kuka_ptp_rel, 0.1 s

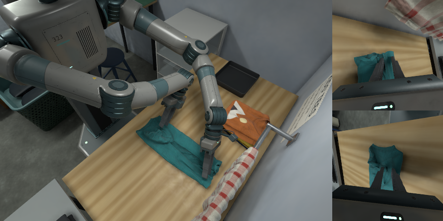R joints 84 -19 -113 70 -88 100 -87, 499 109 822, 0 -52 -85, 5 85 -52, 28. L joints 66 26 -79 70 82 -43 -136, 800 52 811, 37 -55 -75, 0 -81 59, 28. Torso joints 706. Base. Camera 822 -233 1608, -38 43 -82, 75 67 0

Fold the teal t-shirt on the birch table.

R: PTP_REL {A1 0.79, A2 1.41, A3 0.83, A4 2.70, A5 -0.01, A6 -0.81, A7 3.14}
L: PTP_REL {A1 0.74, A2 0.88, A3 -0.27, A4 1.35, A5 -0.51, A6 -1.46, A7 2.51}
